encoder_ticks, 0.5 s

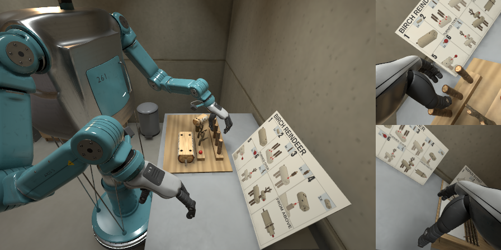R joints 15 37 3 118 35 -90 14, 452 -356 1057, 0 0 -100, 100 0 0, 96, tips 15 -12 123, 24 105 124, 6 106 125. L joints 30 14 -32 88 7 -68 28, 547 140 931, 5 0 -100, -100 8 -4, 48, tips 15 -15 124, 24 -78 125, 6 -78 125. Torso joints 434. Base. Camera 550 -574 1460, -17 79 -59, 97 22 1
2214,2471,2086,3396,2444,1025,2211,96,15,-12,123,24,105,124,6,106,125,2387,2205,1679,3045,2132,1270,2371,48,15,-15,124,24,-78,125,6,-78,125,434,0,0,2048

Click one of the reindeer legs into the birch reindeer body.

2214,2471,2086,3396,2444,1025,2211,96,15,-12,123,23,105,124,6,106,125,2374,2196,1673,2993,2116,1330,2375,13,15,-33,124,24,-61,126,6,-62,125,434,0,0,2048
